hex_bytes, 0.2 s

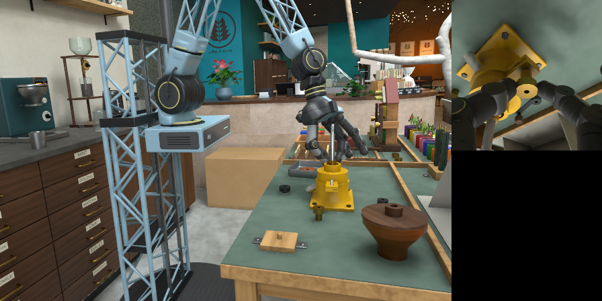R 292 241 941, 18 95 -26, 89 -5 45, 21, tips 0 -23 175, 30 94 176, 0 21 177, -30 95 176. Camera 349, -1 21 98, 100 6 0

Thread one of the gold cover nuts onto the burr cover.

7FC8088048EA7E1AD3F69800800800800800800800800800800800800
